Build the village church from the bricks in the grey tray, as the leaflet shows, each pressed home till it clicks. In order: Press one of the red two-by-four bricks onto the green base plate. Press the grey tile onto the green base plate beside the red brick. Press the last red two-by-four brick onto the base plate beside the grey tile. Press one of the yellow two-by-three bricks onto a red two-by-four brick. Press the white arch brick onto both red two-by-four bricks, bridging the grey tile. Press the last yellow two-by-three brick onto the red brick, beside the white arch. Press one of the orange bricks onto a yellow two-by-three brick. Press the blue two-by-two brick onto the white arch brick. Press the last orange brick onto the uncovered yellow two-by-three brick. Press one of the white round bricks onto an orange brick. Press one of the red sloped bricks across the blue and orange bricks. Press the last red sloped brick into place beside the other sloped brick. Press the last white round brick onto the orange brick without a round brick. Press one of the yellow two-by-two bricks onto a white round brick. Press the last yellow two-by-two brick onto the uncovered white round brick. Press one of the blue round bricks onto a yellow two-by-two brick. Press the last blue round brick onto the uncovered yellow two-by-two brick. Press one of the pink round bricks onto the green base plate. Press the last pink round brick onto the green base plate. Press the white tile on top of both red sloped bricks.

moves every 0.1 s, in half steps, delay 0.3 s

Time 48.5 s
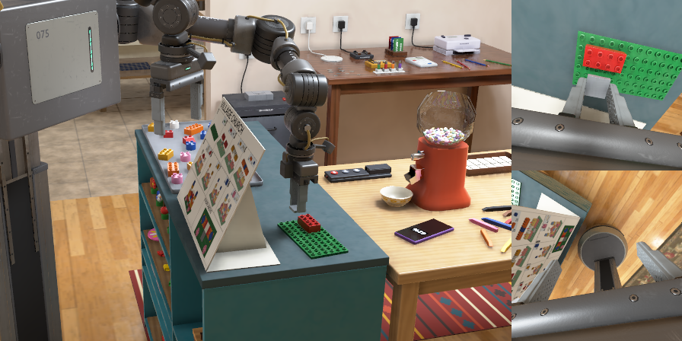C520 R464608603500600500449500414110e412505580 L530681667499600500535500406031e513589720

L511516473
L505520485
L503524492
L501526499500498500500
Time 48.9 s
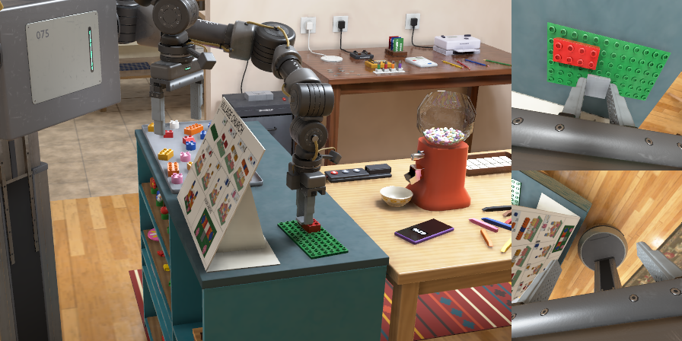C520 R464608604500600500449500414110e412505580 L533685659500600500537500407031e513591711

L500524500
L500516500
hold
hold
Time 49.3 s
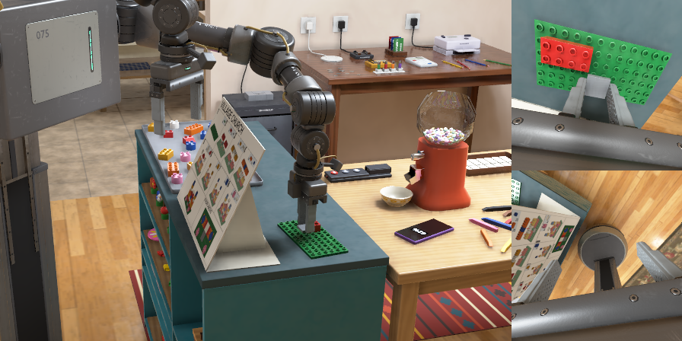C520 R464608604500600500449500414110e412505580 L534689658500600500538500407031e512594708

hold
L500504500
L501508499497500500500
L500510497
L500508500
L500508500
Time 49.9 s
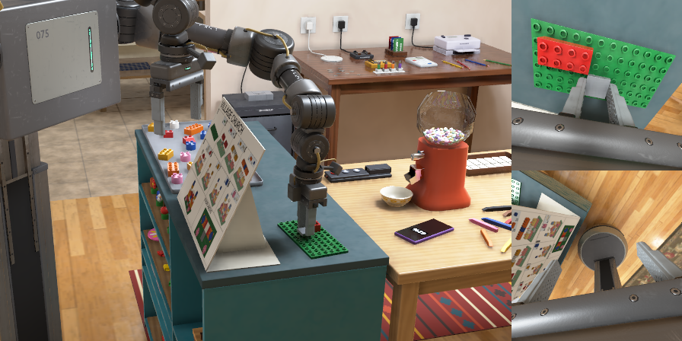C520 R464608604500600500449500414110e412505580 L534690658500600500538500407031e512595708

L500508500
L500510500
L500512500
L500516500
